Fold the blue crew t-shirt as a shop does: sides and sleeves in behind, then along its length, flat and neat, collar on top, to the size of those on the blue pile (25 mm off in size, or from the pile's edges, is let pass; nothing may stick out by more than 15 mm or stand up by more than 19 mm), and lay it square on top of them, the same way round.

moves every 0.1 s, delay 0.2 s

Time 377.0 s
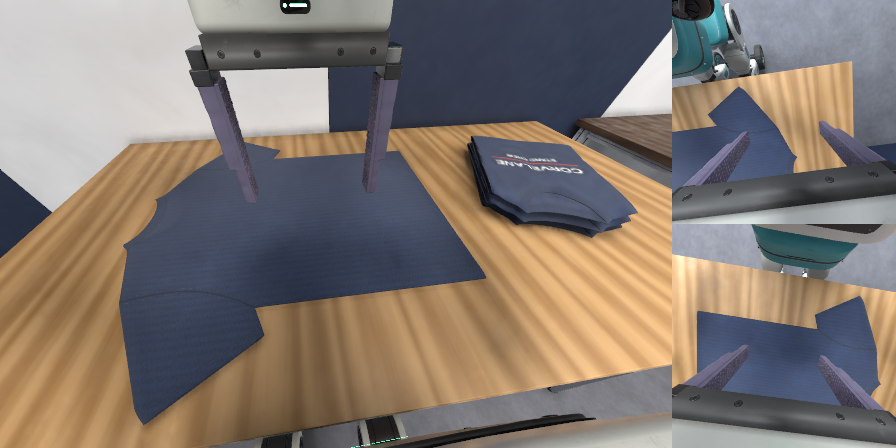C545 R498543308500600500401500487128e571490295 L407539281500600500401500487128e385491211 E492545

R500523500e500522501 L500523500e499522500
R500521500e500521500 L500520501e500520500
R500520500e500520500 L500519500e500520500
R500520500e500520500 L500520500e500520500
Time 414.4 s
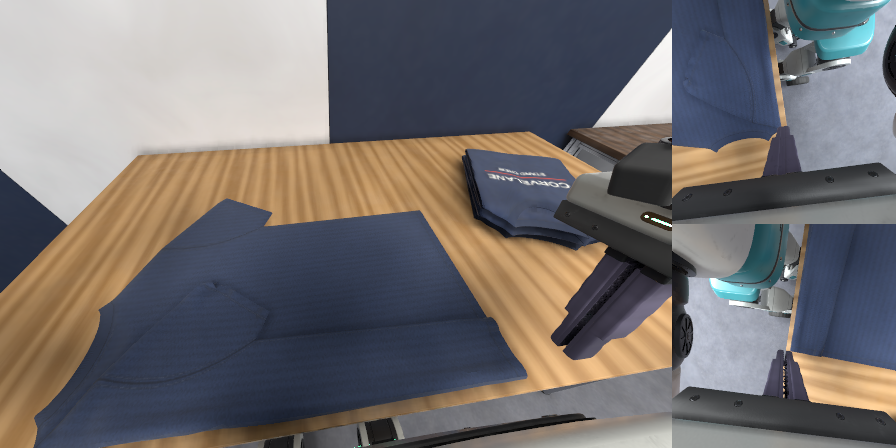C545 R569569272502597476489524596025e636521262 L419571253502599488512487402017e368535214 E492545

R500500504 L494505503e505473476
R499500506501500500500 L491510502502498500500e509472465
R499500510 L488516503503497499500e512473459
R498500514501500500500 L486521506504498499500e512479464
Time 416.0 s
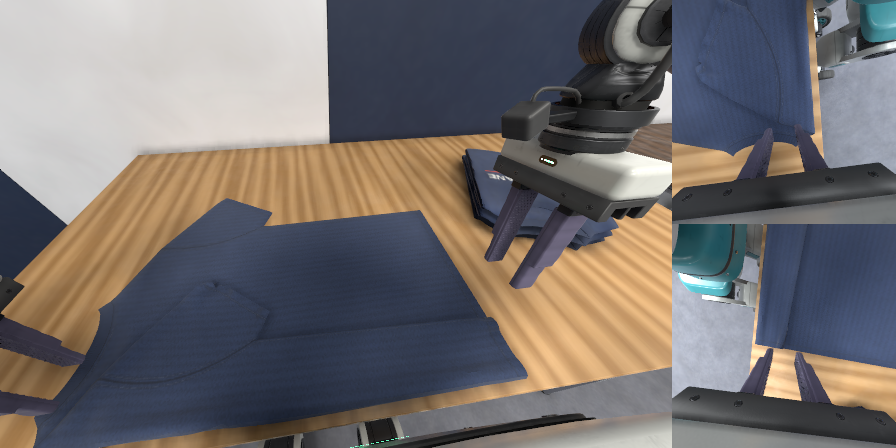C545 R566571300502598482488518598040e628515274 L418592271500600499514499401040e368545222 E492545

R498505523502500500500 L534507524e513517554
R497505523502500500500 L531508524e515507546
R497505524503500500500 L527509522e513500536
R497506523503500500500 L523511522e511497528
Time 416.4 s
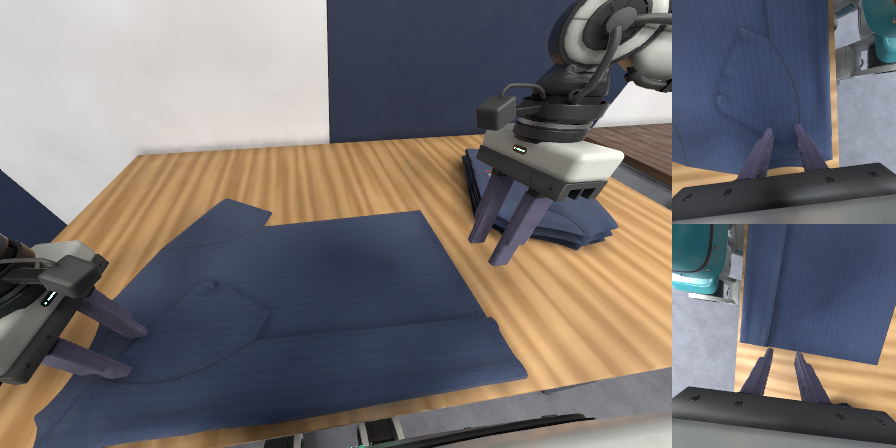C545 R565573310502599485488515598040e625514279 L433595281499600499514499401040e375554247 E492545

R497506523503500500500 L519513523e509494522
R497507523 L515513523e509492519
R498508522502500500500 L510508523e505490514
R498507521503500501500 L504504523e504492510
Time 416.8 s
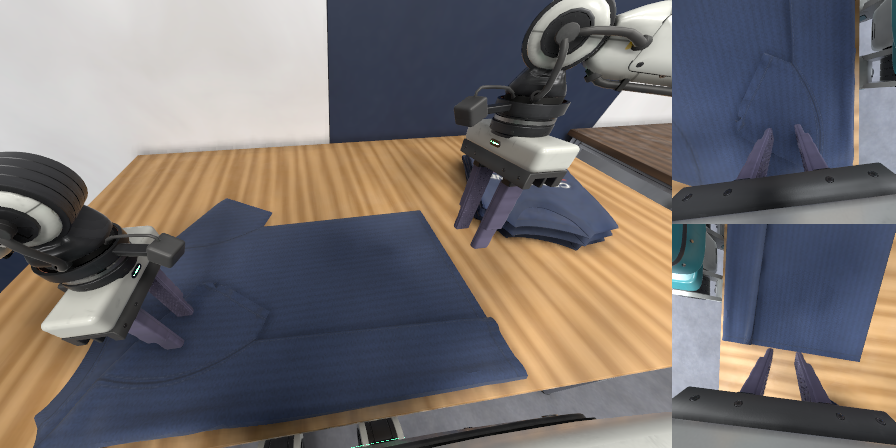C545 R563576321502599488488512599040e621513283 L443600291499600499514499401040e380552259 E492545

R497507520503500501500 L500501524e505498509
R497508520503499500500 L498500526e505498509
R498509520 L497500527e506500509
R498508519502500500500 L498500527e508501511
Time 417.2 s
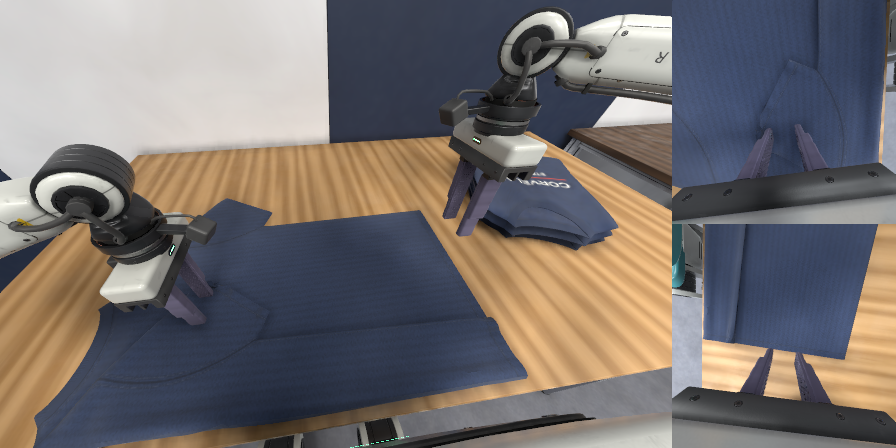C545 R562579330501600492487508599040e618514287 L444601302500600499514499401040e383550264 E492545

R498508518503500501500 L498500527
R499508518 L497500528
R498507517502500500500e493499506 L497499529
R497508516503500500500 L497500529
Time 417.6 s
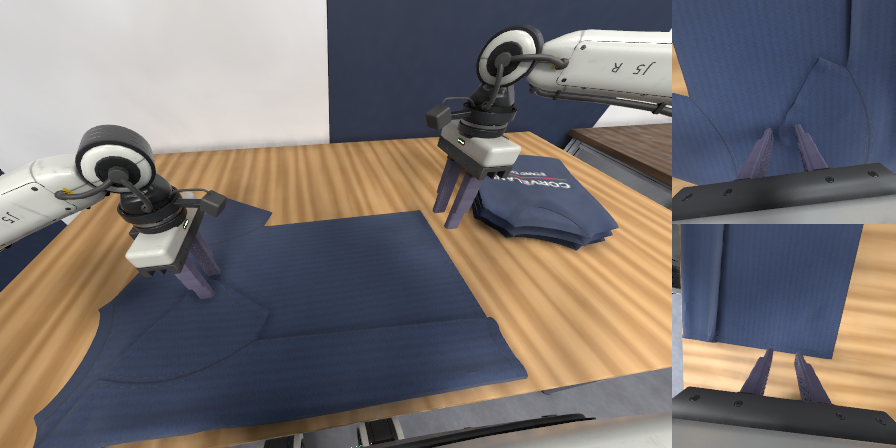C545 R562583338501600495487505599040e615515290 L443601314500600499514499401040e387550269 E492545

R499508515 L497499529
R499508515502500500500 L496497529
R499508514502500500500 L493494530
R499508513502500501500 L491491530
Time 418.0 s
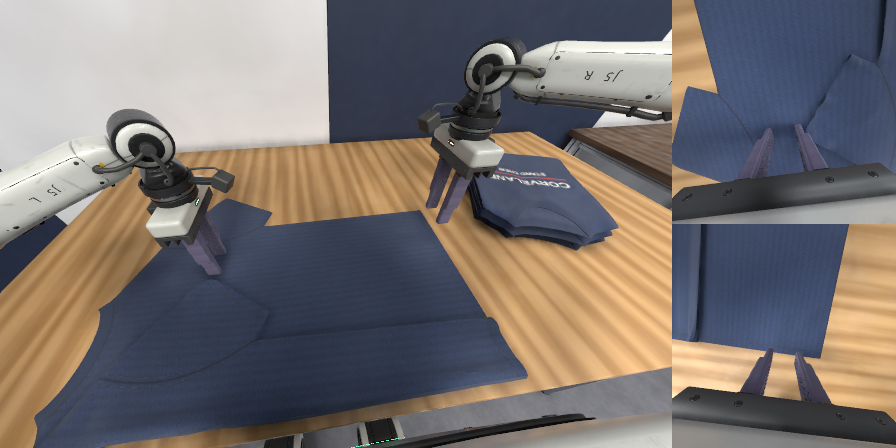C545 R561587346501600497487503599040e612516293 L442601327500600499514499401040e392549275 E492545

R499508512 L490490529
R499509511 L490491529
R499509510 L490494529
R499510509 L491496528
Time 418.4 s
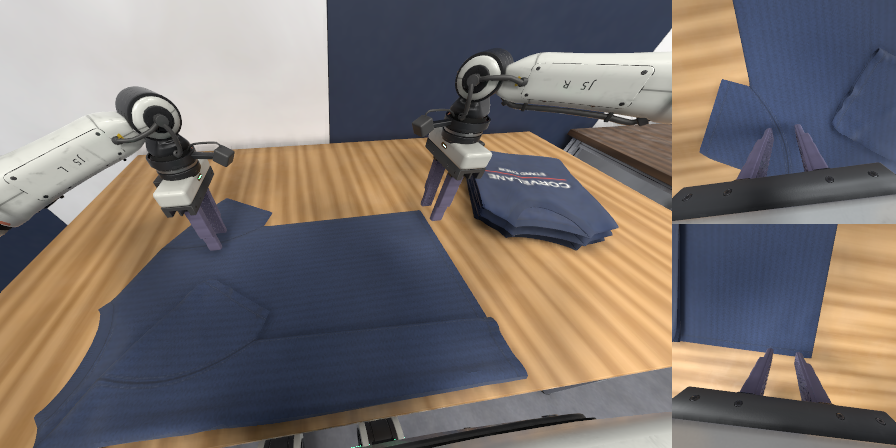C545 R560590351500600499487501599040e609518296 L438597340500600499514499401040e398545281 E492545

R499510509 L492499527
R499510508 L492501526
R500510507 L493503525501500500500
R500509506 L493505525
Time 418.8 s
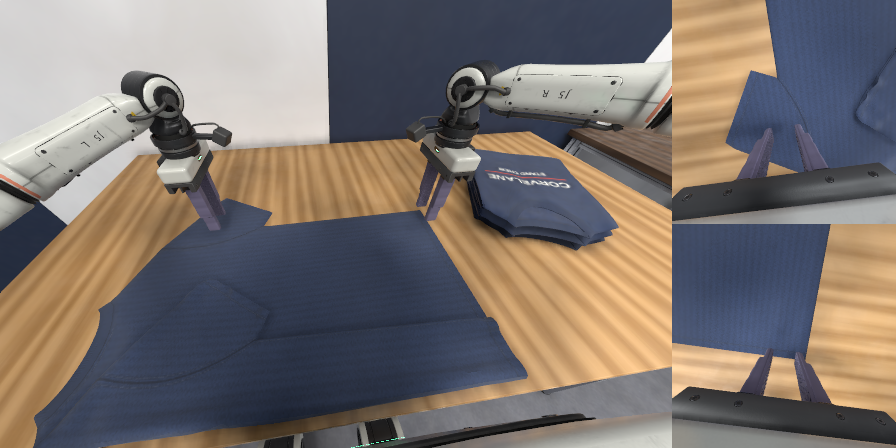C545 R560595355500600499487501599040e607520298 L434596352500600499514499401040e406543286 E492545

R499508506 L493506524
R499508505 L494507523
R500507505 L494508523
R500506504 L495507520
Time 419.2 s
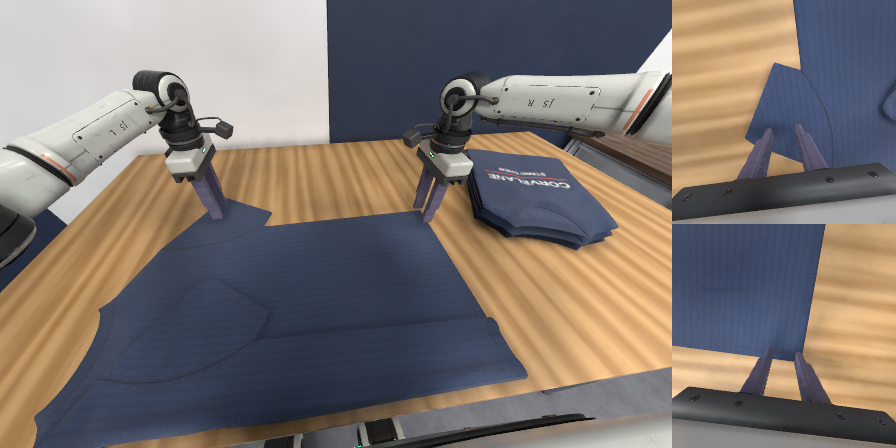C545 R560599358500600499487501599040e605522300 L431598363500600499514499401040e417541292 E492545

L497504511
R500501500
hold
R500500500
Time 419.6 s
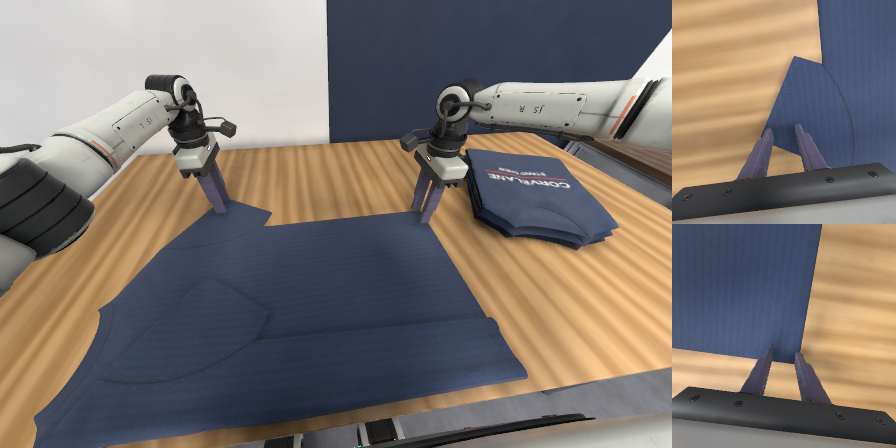C545 R560601359500600499487501599040e605522300 L430601370500600499514499401040e427539295 E492545

R500501500 L500502500
R500504500 L500506500
R500508500 L499509500
R500510500 L500510500
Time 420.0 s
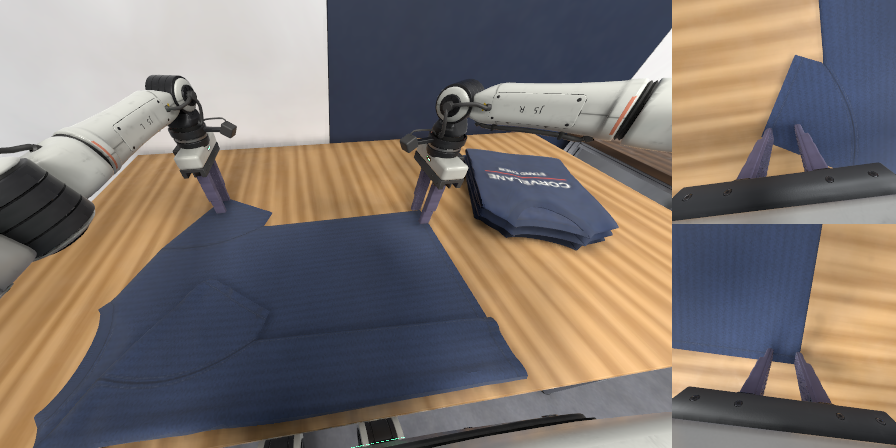C545 R560601359500600500487500599040e605523300 L430601370500600500514500401040e426539295 E492545

R500509500 L500509500
R500508500 L500508500
R500507500 L500507500
R500506500 L500506500
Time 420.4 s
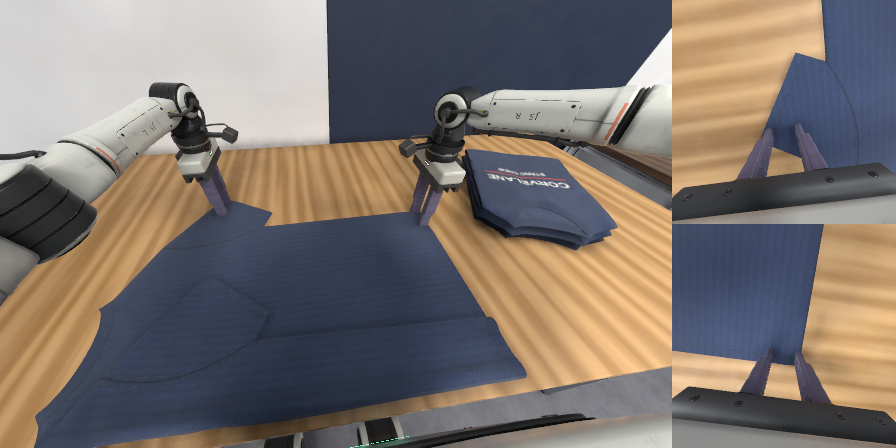C545 R560604360500600500487500599040e605524301 L429604370500600501514501401040e426541295 E492545

R500505500
L500505500
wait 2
R500505500500500500497 L500504500500500500497
R500504500
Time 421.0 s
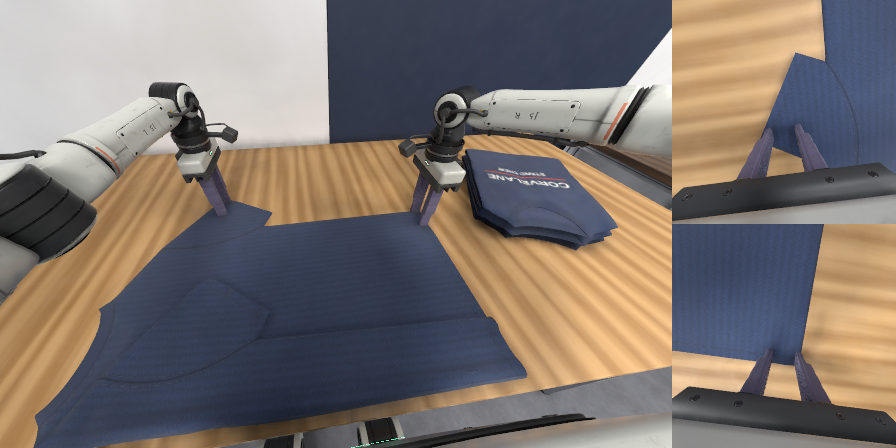C545 R560603360500600500487500599040e605524301 L429603370500600500514500401040e426540295 E492545

hold
hold
R500504500500500500497
L500504500499500500497
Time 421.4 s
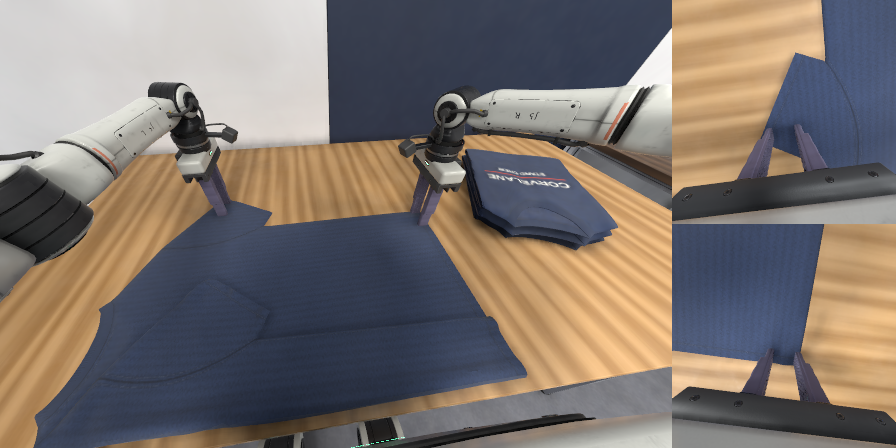C545 R560603359500600500487500599037e605524301 L429603370500600501514501401037e425541295 E492545

R500505501500500500497
L500504501500500500497
R500504500500500500497
L500504500500500500497
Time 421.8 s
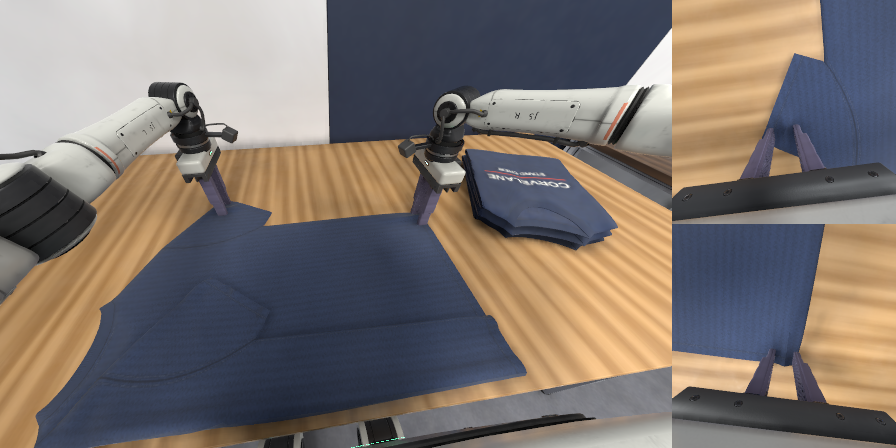C545 R560603360501600500487500599032e604524301 L429603370500600500514500401032e426540295 E492545

R500505501500500500497
L500504500499500500497
R500504500500500500497
L500505501500501500497
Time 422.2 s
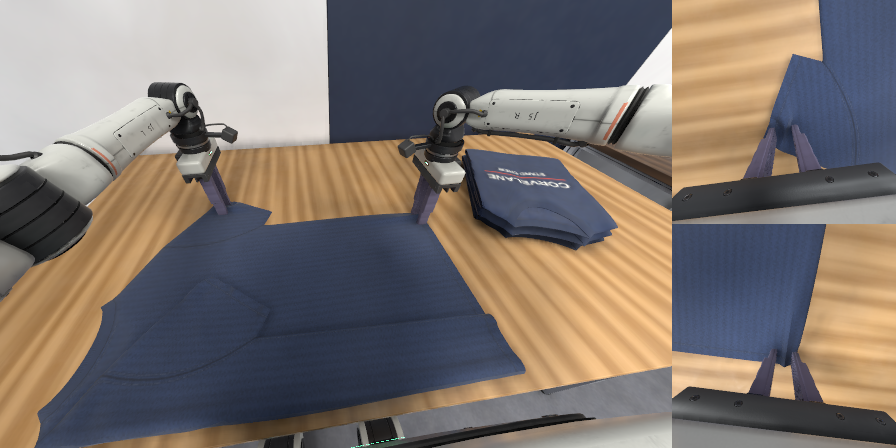C545 R560603360501600500487500599027e604524301 L429603370500600500514500401027e425541295 E492545

R500504501500500500497
L500504500500500500497
R500505501500500500497
L500504501499500500497
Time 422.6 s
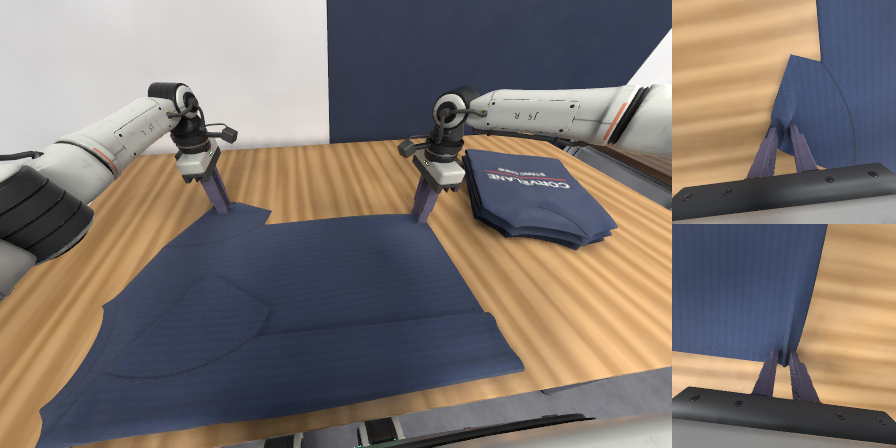C545 R560603360501600500487500599021e604524301 L429603370500600501514501401021e425541295 E492545

R500505500500500501497
L500504500500500501497
R500505500500500500497
L500504500500500500497
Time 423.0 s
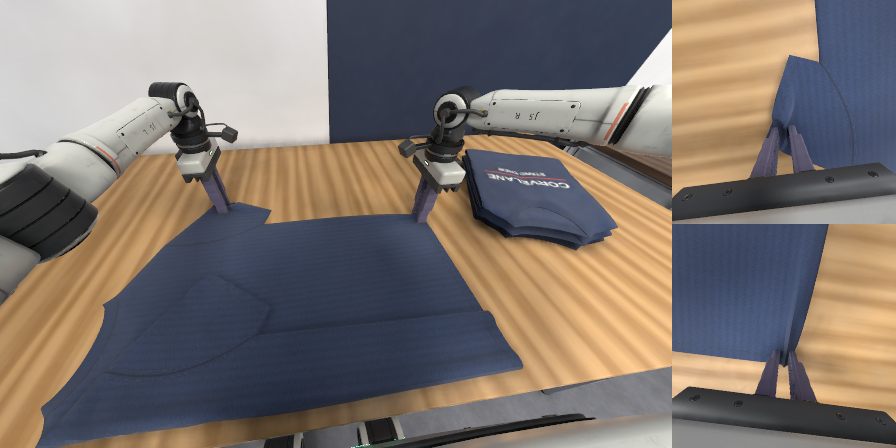C545 R560603360500600500487500599016e605524301 L429603370500600500514500401016e425541295 E492545

R500504500500500500497
L500505501499500500497
R500505500499500500497
L500504500500500500497
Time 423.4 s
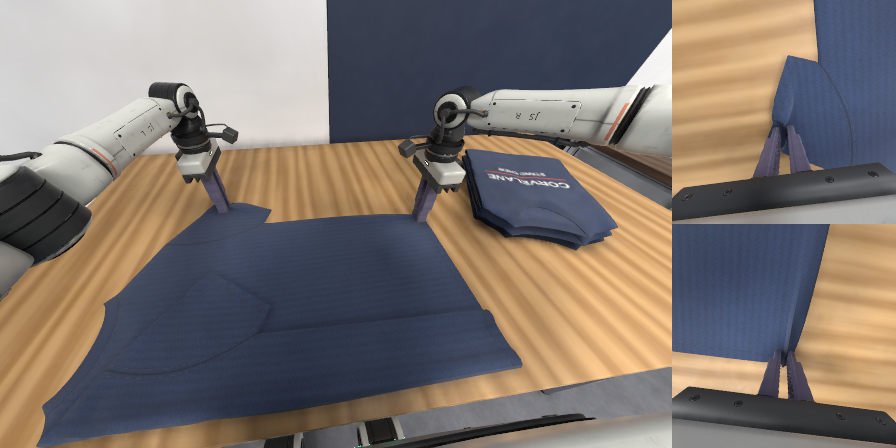C545 R560603360500600500487500599012e605524301 L429603370500600500514500401011e425540295 E492545

R500505500500500500497
L500504500499500500497
L500504500499500500500
hold
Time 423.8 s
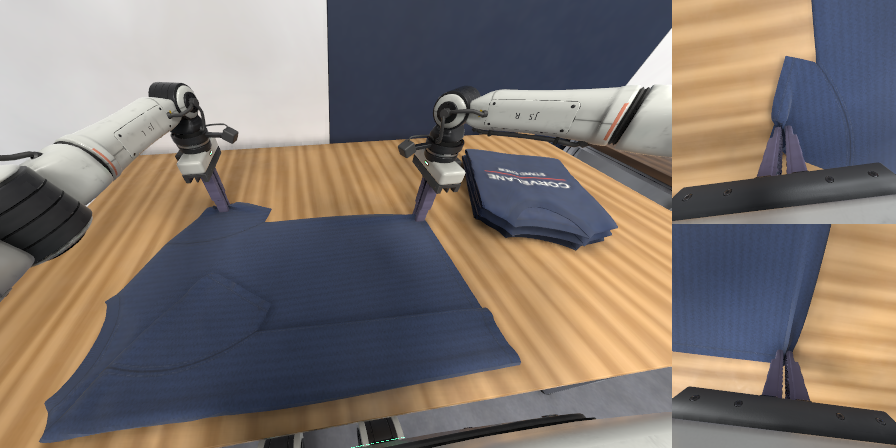C545 R560603360500600500487500599005e605524301 L430603370500600500514500401005e425540295 E492545

hold
R500504500499500500507 L500505500
L500505500500500500507
R500505500
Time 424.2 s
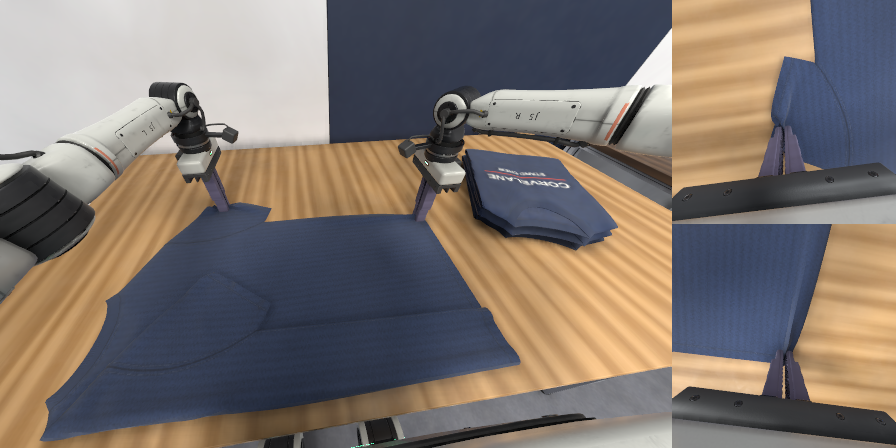C545 R560603360500600500487500599005e605524301 L429603370500600500514500401005e425541295 E492545

L500504500
hold
L500504501499500500507
hold
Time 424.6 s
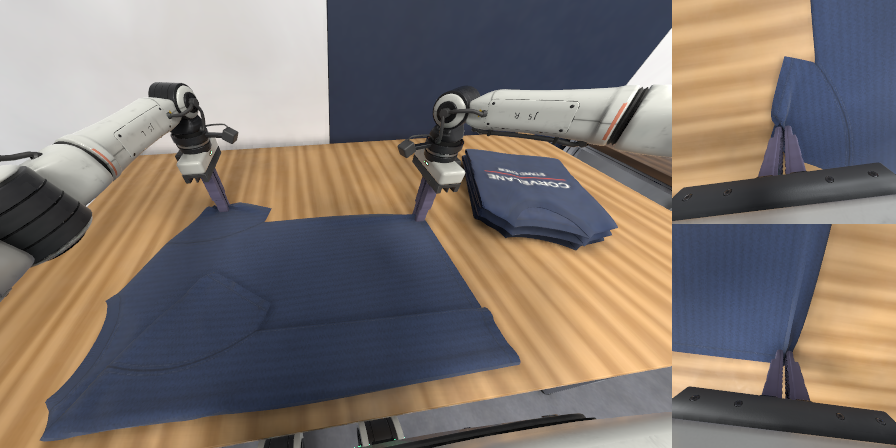C545 R560603360501600500487500599005e604524301 L429603370500600501514501401005e424541295 E492545

hold
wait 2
R500502500 L500499500
R500500500 L500494499
R501498499 L500490498
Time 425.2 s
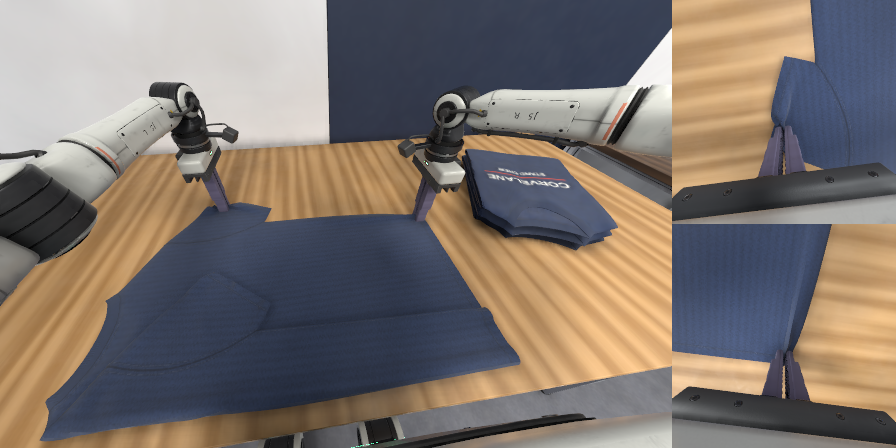C545 R560603360501600500487500599005e604524301 L429603370500600500513500401005e426540295 E492545

R501497498 L500487497
R500496498 L501486496
R500495498 L501486496
R500494498 L501485494
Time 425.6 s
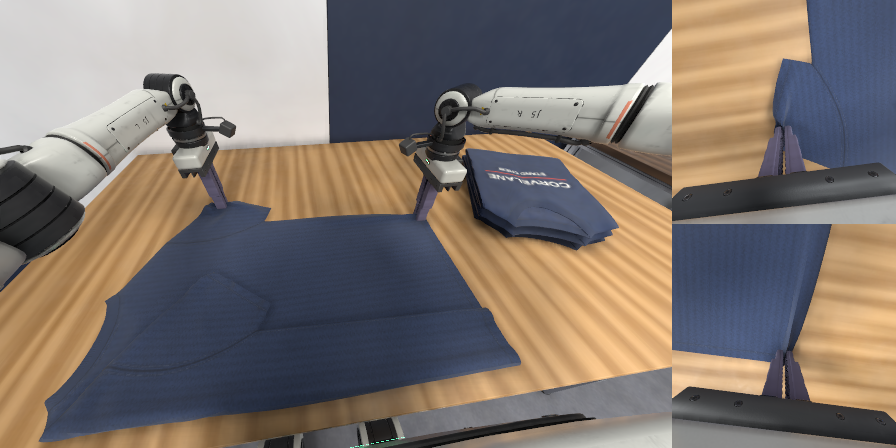C545 R560602359500600500487501599005e605523300 L429599368500600500514500401005e422538294 E492545

R501494498 L501483492
R501494497 L501483491
R501494496 L501483489
R500494495 L502482487
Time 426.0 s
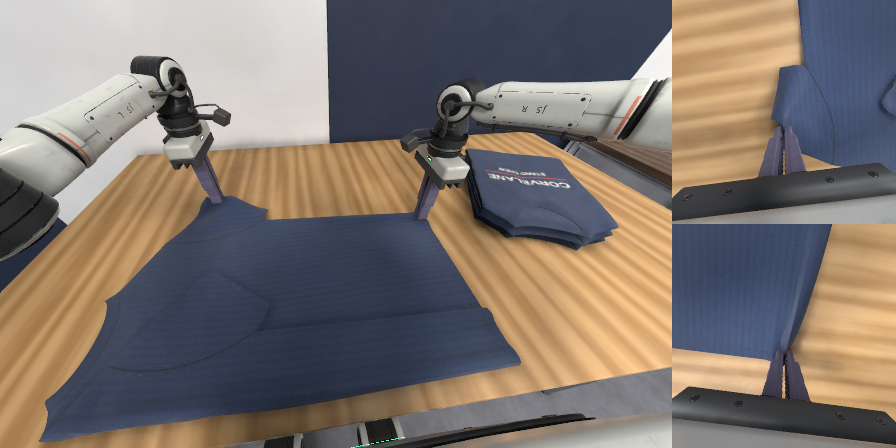C545 R560600358501600499487501599005e606522300 L430592366500600500514500401005e417536292 E492545

R500494494 L502481485
R501493494 L502481483
R502493494501500501500 L502482481
R501494492 L503483479e481488487
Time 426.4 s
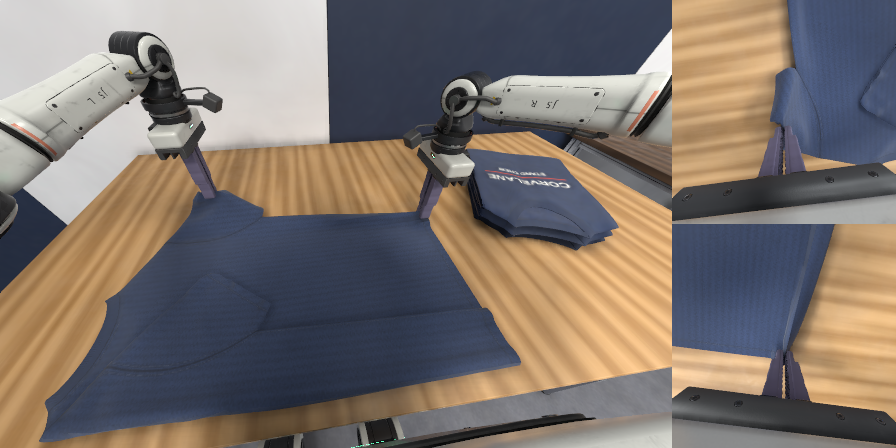C545 R560597355500600500487500599005e608521298 L431583360500600500514500401005e410534289 E492545

R501494491501500500500 L504484477e480482485
R501494491502500500500 L503485475e480481483
R502495491503500501500 L503486473e481482483
R502496490504500501500 L504488472500500499500e481486482
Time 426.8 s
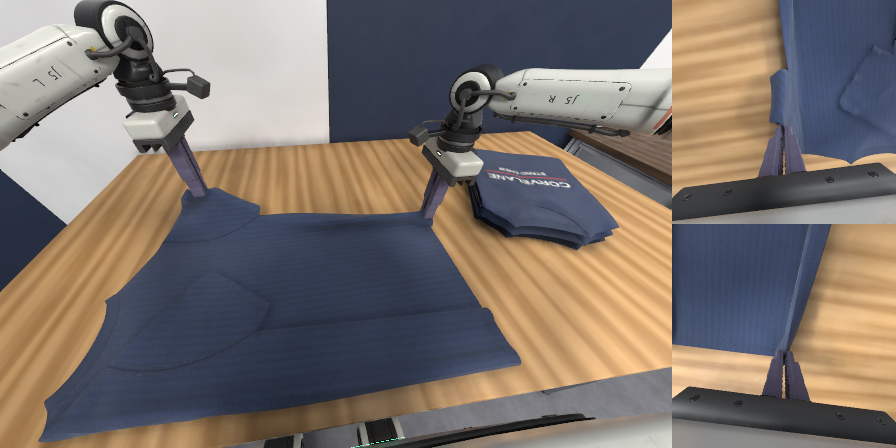C545 R561594352500600502487498599005e612519295 L432576350499600501513501401005e401527282 E492545

R502495489504500500500 L504491471e482493483
R501496489504500500500 L504493469500500500500e482496482
R501497489504500501500 L504495469501500500500e483499483
R502499488504500501500 L504497469501500500500
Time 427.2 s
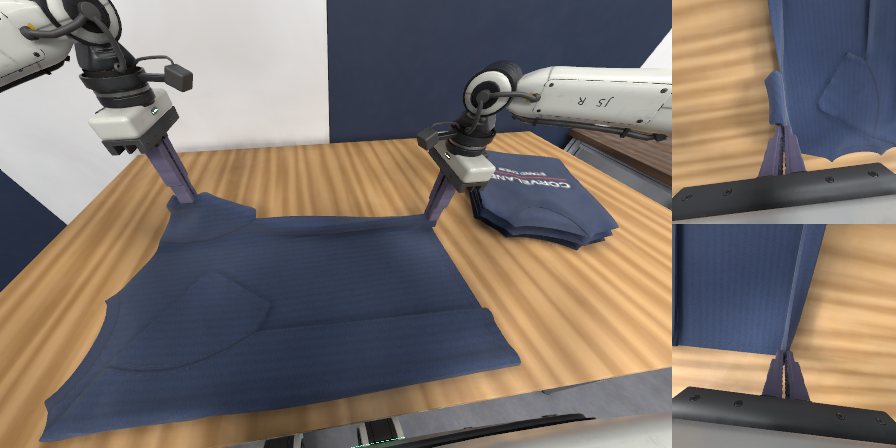C545 R561592347499600508487492599005e617519290 L433571337500600501514501401005e393523274 E492545

R502500488504500500500 L504500469501500500500
R502500489504500500500 L504502470501500500500
R502501490504500501500 L504505470501500500500
R502502490504500501500 L504507471501500500500
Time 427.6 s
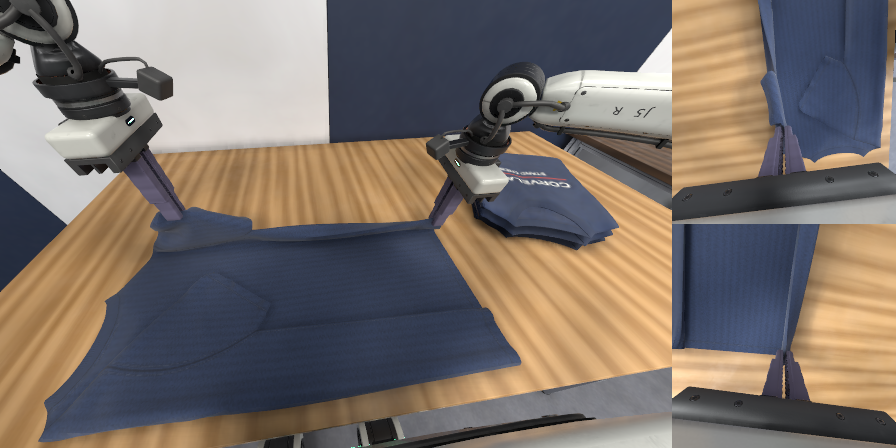C545 R562591342498599515487485598005e622520285 L435570323499600504513504401005e386524267 E492545

R502502490504500501500 L504509473501500500500
R501503490504500500500 L503511475501500500500
R501504491503500500500 L503513477501500500500
R501504493503500501500 L503514479501500500500
